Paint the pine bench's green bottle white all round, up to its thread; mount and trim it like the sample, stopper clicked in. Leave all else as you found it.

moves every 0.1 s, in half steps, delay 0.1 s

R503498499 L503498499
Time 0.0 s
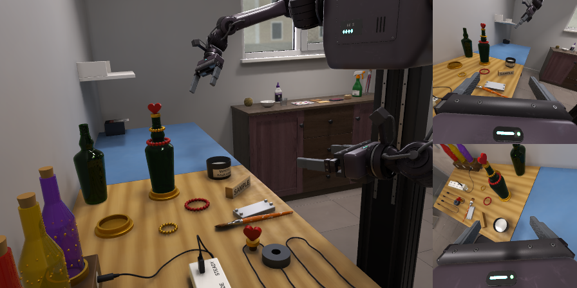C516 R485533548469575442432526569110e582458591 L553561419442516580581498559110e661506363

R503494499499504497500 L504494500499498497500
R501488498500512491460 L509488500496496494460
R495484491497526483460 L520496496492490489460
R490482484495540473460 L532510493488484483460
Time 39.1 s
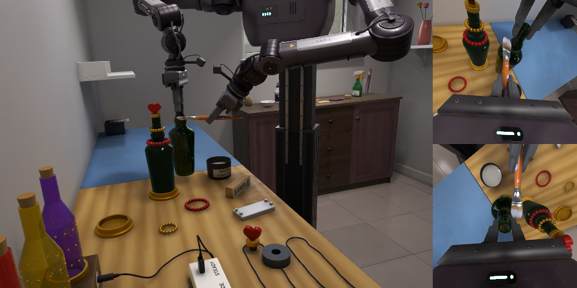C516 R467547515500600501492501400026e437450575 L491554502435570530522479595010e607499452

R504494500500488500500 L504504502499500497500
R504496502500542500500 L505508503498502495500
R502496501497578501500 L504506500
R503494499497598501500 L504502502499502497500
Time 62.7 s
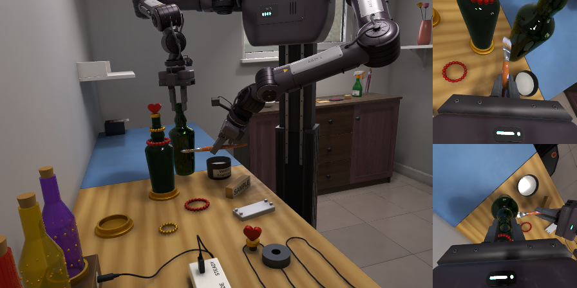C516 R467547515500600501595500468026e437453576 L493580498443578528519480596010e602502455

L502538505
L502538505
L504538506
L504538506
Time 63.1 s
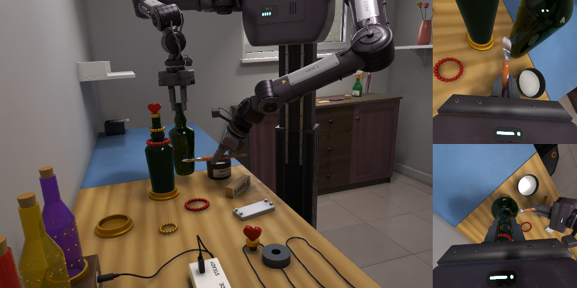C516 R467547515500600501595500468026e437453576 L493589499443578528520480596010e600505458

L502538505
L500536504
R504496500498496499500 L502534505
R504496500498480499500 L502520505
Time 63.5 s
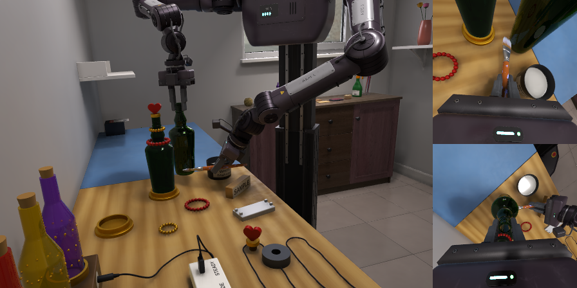C516 R467547515500600501595500468026e437453576 L493597500444578528520480596010e598508462

R504496500497464501500 L502502501
R503496499497474501500 L503482499
R504496500498490499500 L504466497e511494492
L504458497
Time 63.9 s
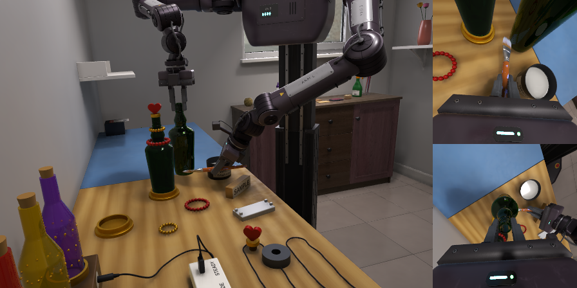C516 R467547515500600501599500486026e437453576 L493597500444578528520480596010e597508462

L504458497
L504458497
L504460497
L503458499
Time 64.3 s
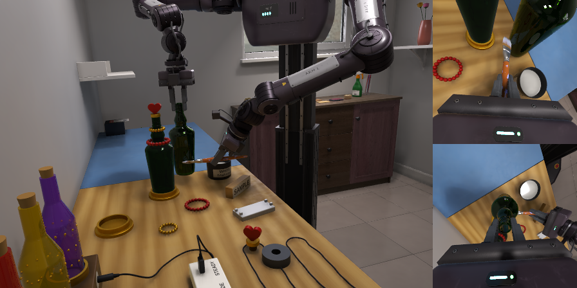C516 R467547515500600501599500486026e437453576 L493588499444578528520480596010e600506459

L503458499
L503460499
L503460499
L503458499
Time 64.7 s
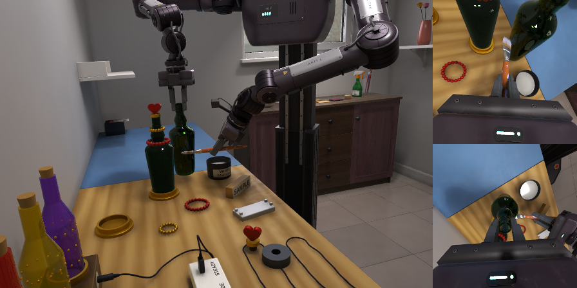C516 R467547515500600501599500486026e437453576 L493578498443578528520480596010e602502456

L503458499
L503460499
L503460499
L504460500
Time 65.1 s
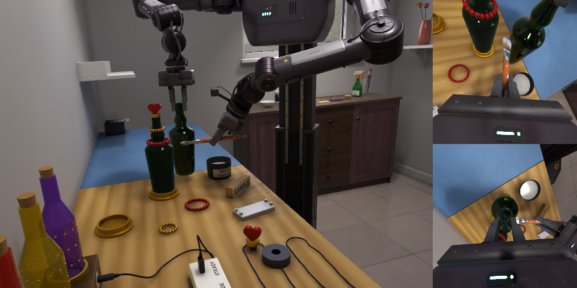C516 R467547515500600501599500486026e437453576 L493571497444578527519480596010e603500454

L505464498
L507476490
L513494482
L532526484
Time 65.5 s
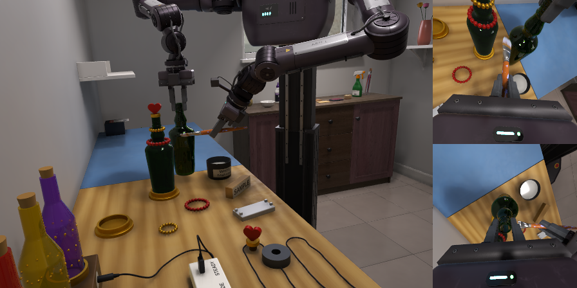C516 R467547514500600500599500486026e437453576 L494564496444578528520480596010e604498451

L549552499499500497500
L559566515498502495500
R504494502500496500500 L563568526497504492500
R502496501500476500500 L554550539496510485500
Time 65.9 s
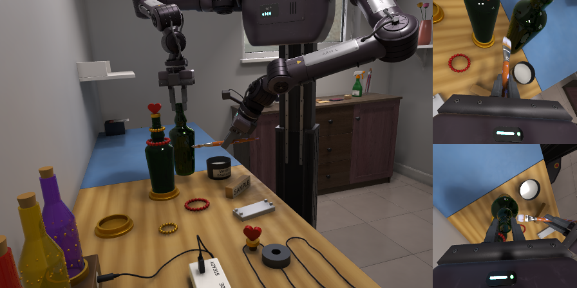C516 R467547514500600500599500486026e438453577 L504576496446579528521480596010e610499452

R502496501499452502500 L540526550493516477500
R502496501500430500500 L526506552493518472500
R501496503500414500500 L520498547493520472500
R502496501500408500500e500496491 L517500543493518472500
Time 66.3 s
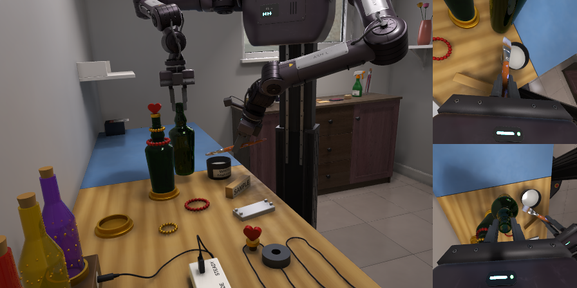C516 R467547514500600500596499528026e438453577 L512581506464588530528480594010e605501454

R504496500499406502500 L515508538491516472500
R504496500499406502500 L507520528490510471500
R505496503500406500500 L499530517489504472500
R504496502500406500500e501492494 L496526509491502482500
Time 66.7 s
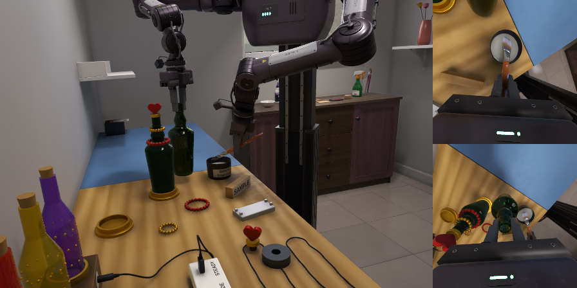C516 R467547514500600500554500584026e438453577 L514585513487596526533479592010e588500458

R502496501500406500500 L498516504494500490500
R504494500499406502500 L504506502498498499500
R506494501501408503500 L509498500503496508500
R504494502500422500500 L512490499507494519500
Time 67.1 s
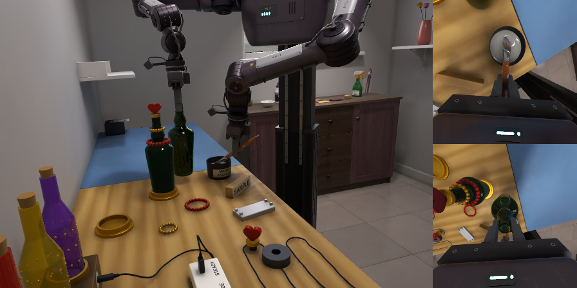C516 R467547514500600500486500599026e437452576 L513588514492597523532481593010e580501463

R504496502500440500500 L513486495509490527500
R504496502499466502500 L513484495510490529500
L512482497511490528500
L510486498508492521500
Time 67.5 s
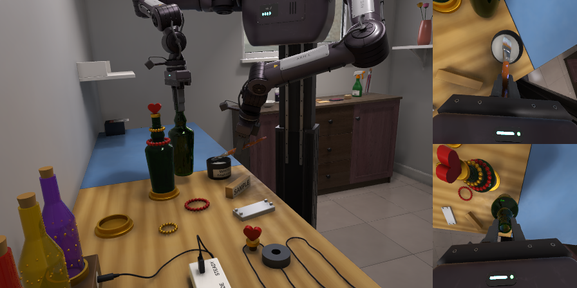C516 R467547514500600500451500587026e438452576 L515585513473592528529480594010e595502457

L507492499505494513500
L503496499
L502498501501500503500
hold
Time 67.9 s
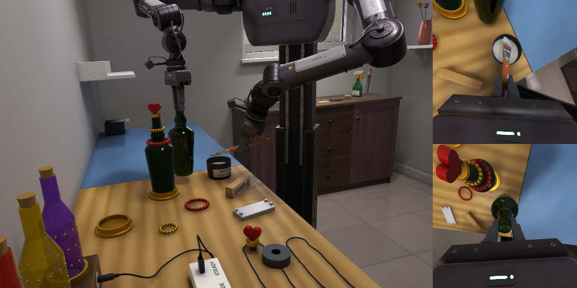C516 R467547515500600500451500587026e438452577 L516584512464588530527479594010e605502455

hold
hold
hold
hold
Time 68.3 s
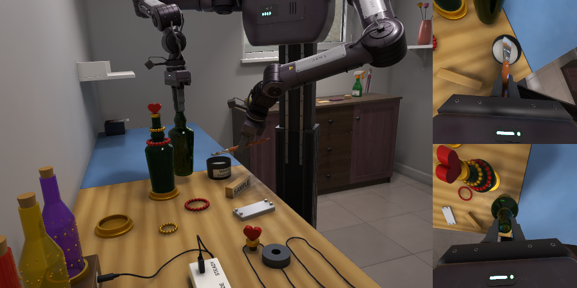C516 R467547515500600500451500587026e438452576 L516584513464588530527479594010e605502455

hold
hold
hold
hold
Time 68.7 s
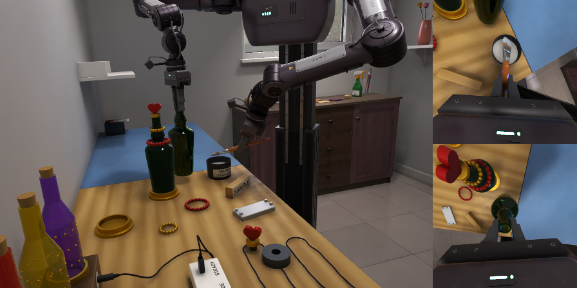C516 R467547515500600500451500587026e438452576 L516584513464588530527479594010e605502455

hold
hold
hold
hold
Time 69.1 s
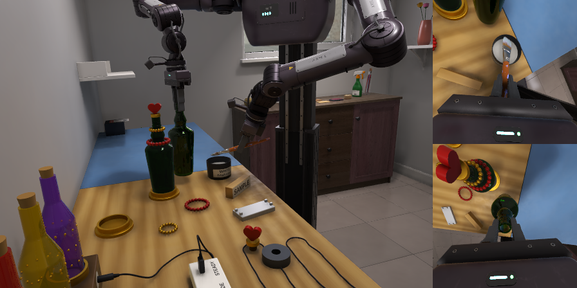C516 R467547515500600500451500587026e438452576 L516584513464588530527479594010e605502455

L497502488500496504500
L488506470502494510500
L476510444503488517500
L459514427505484522500
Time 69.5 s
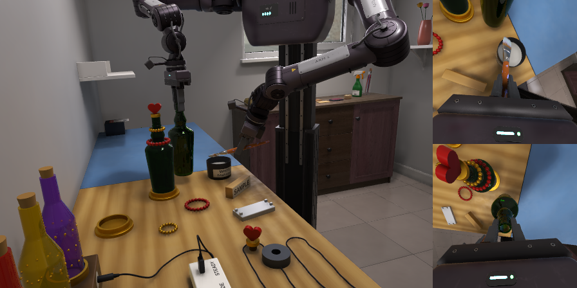C516 R467547515500600500451500587026e438452576 L514585508459586530525479595010e607502455

L438512431503488521500
L419510446503492517500
L417524469502496510500
L429542486500498504500
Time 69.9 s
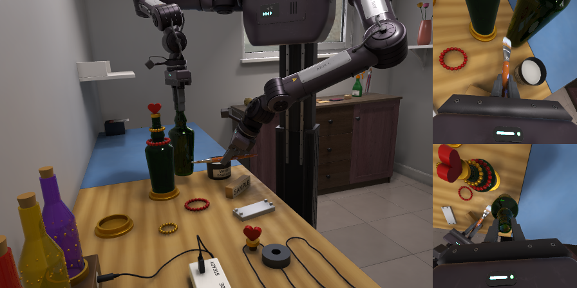C516 R467547514500600500451500587026e438452576 L499588494445579528520479596010e605503456

L462548506498500504500
L491544520
L505528527
L505506527
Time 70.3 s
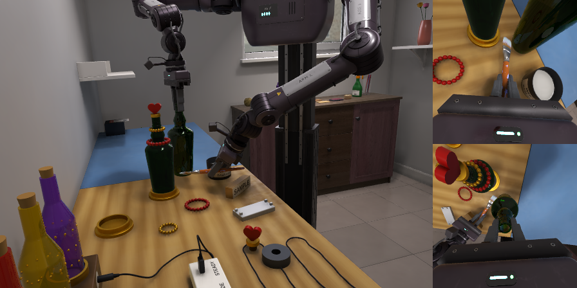C516 R467547515500600500451500587026e438452577 L491599496444578528520480596010e595507462

L503484517
R501496498498500499500 L501466507
L502458501
L504458502
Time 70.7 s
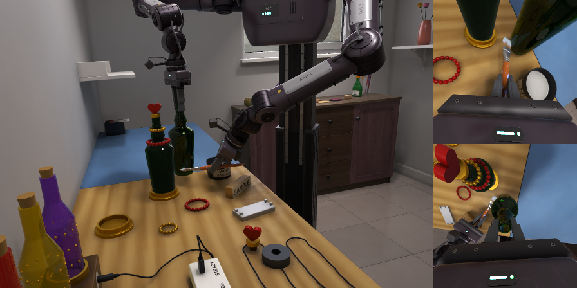C516 R467547515500600502451499587026e437452575 L491594498443578527519481596010e596507462

L504458500502502501500
L504456500
L504458500
L502458501
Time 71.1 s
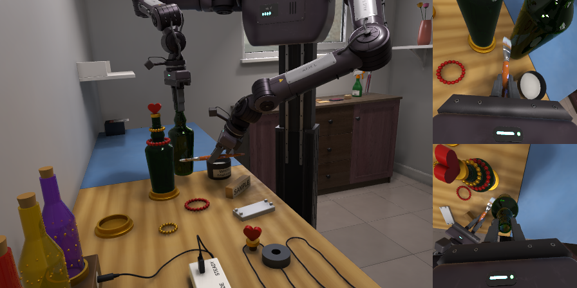C516 R467547515500600502451499587026e437452575 L491586498443578527519480596010e598504458

L502458501
L504458502
L504458502
L504460502
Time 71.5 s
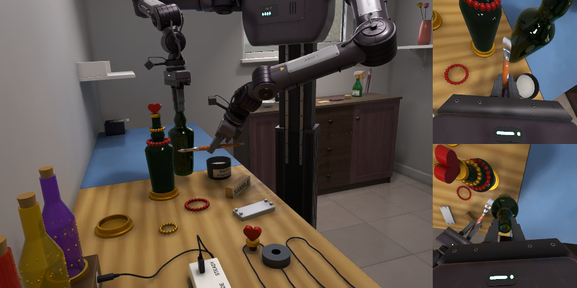C516 R467547515500600501451499587026e437452576 L491577497443578527519480596010e600501455

L504458502
L504458500
L504460502
R504496497497496501500 L503462504
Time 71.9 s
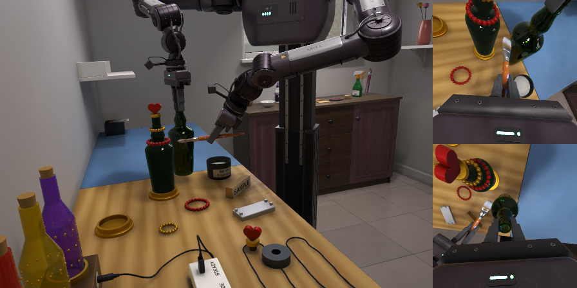C516 R467547515500600501451499587026e437452576 L492568496444578527519480596010e601498453

R504496497497478501500 L501476503
R503496499497464501500
R504496500496474498500 L502514505
R505496498496490498500 L501530507
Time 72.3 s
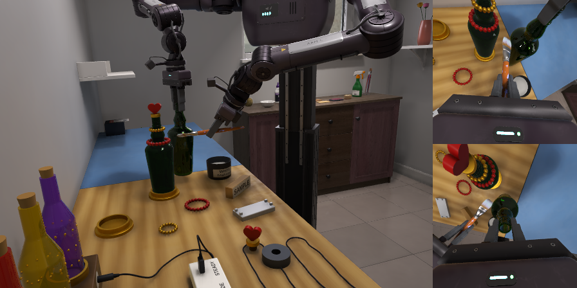C516 R467547515499600501437499578026e437452575 L491565496443578527519480596010e601497451

Re501496498 L503538508
L503540508
L503540508
L505542509
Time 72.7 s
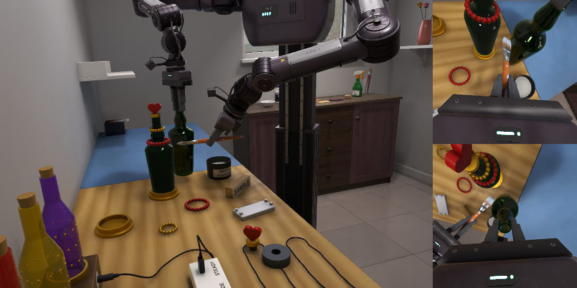C516 R467547515500600501436499576026e437451575 L491573497443578527519480596010e600499453

L506540507
L503540508
L503542508
L503542508
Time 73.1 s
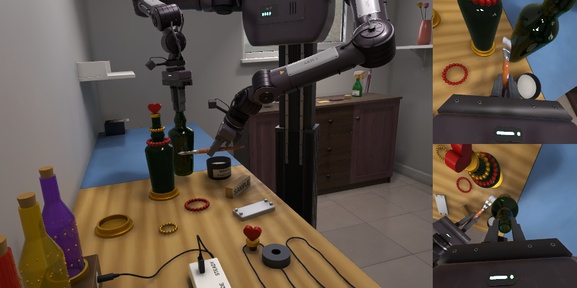C516 R467547515500600502436499576026e437451575 L491582497443578527519480596010e599502456

L504540506
L503540508
L504540506
L504540506
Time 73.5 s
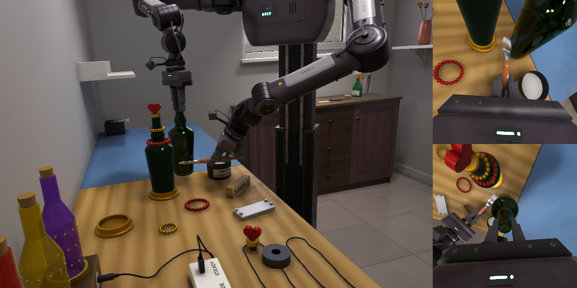C516 R467547515500600502436499576026e437451575 L491590498443578528519480596010e597505459

L503540508
R504496497496496500500 L503538508
R504496497496478500500 L504524506
R505494498496464500500 L505506504
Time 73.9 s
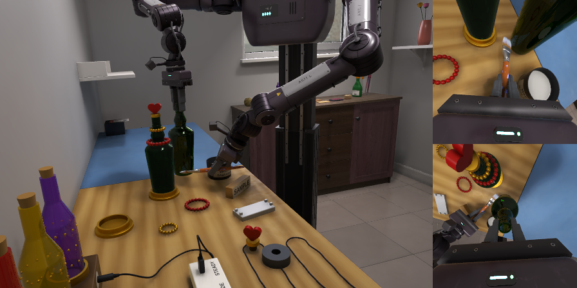C516 R467547515500600502433499574026e437451575 L491599499443578528519480596010e595508463

R505494498496474500500 L504484500
R505496498496490498500 L503466499
L503458499
L503458499
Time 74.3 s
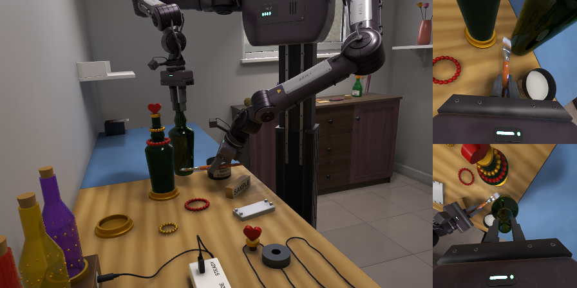C516 R467547515500600502422499563026e437451575 L491594498443578527519480596010e596507461

L503460499e508492488
L502460501e507492490
L504458502
L504458500
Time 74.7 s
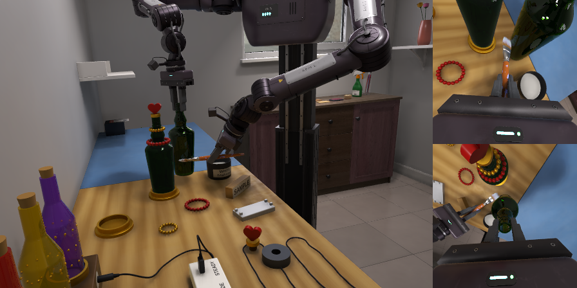C516 R467547515500600502422499563026e437451575 L491586498444578527519480596010e598505458

L503458499
L503458499
L502458501
L502458501
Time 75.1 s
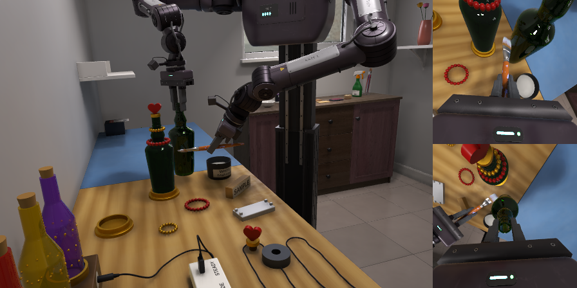C516 R467547515500600501422499563026e437451575 L491576497444578527519480596010e600501455

L504458502
L504460502
L502460501
L502462501
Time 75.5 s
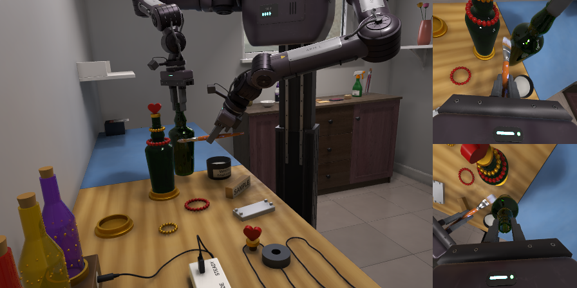C516 R467547515500600501422499563026e437451575 L491568496444578527519480596010e600499453

L504476502
hold
hold
hold
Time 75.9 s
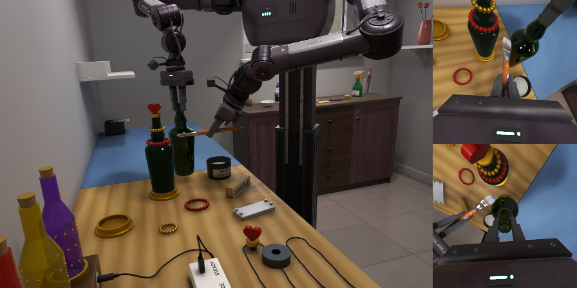C516 R467547515500600501422499563026e437451576 L491565496444578527519480596010e601497451

hold
hold
hold
hold
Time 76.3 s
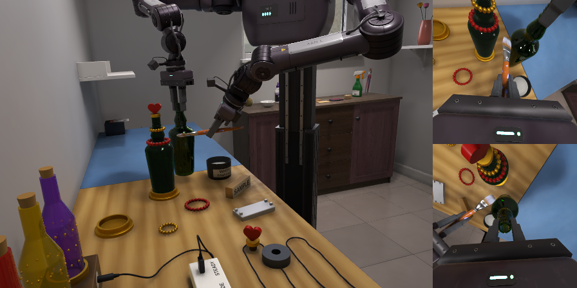C516 R467547515500600501422499563026e437451576 L491565496444578527519480596010e601497451

R503496499497480501500
R503496499497462501500 L502502505
R505494498498472499500 L502516505
R505494498496490498500 L504532506
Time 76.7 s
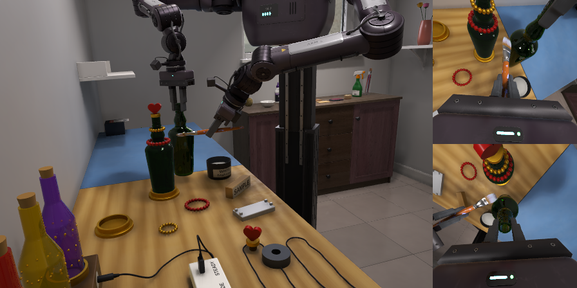C516 R467547515500600501413499550026e437451575 L491565496443577528519480596010e601497452

L506540507
L503540508
L503542508
L503542508
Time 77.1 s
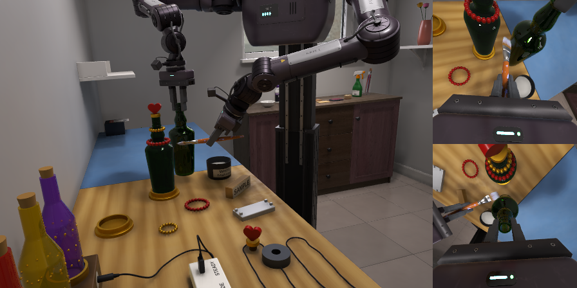C516 R467547515500600501412500548026e437452576 L491573497443578527519480596010e600500454

L504540506
L506540507
L505540509
L503542508
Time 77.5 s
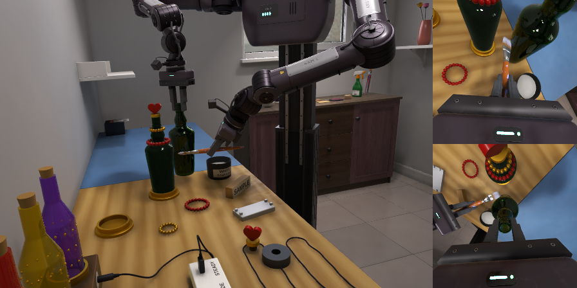C516 R467547515500600501412500548026e437451576 L491582497443578528519480596010e599503456

L504542506
L504540506
L504540506
L504542506
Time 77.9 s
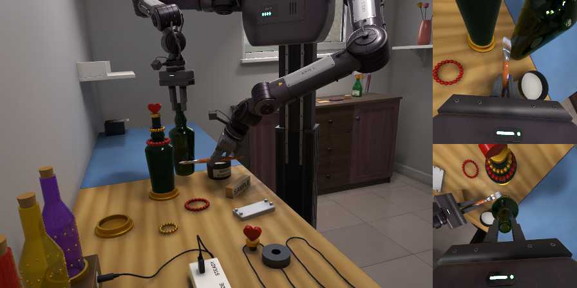C516 R467547515500600501412500548026e437451576 L491590498443578528519480596010e597505459

L504540506
R503496499497496501500 L503536504
R503496499497478501500 L503522504
R504496500497464501500e501494498 L503504504
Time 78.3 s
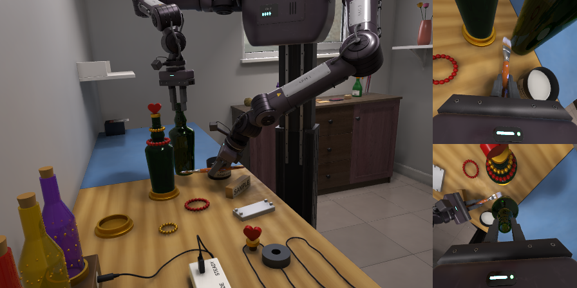C516 R467547515500600501411500545026e437451576 L491599499443578528520480596010e595508463

R504494500498474499500 L503482499
L504464497
L502458496
R504496502497500501500 L503460499
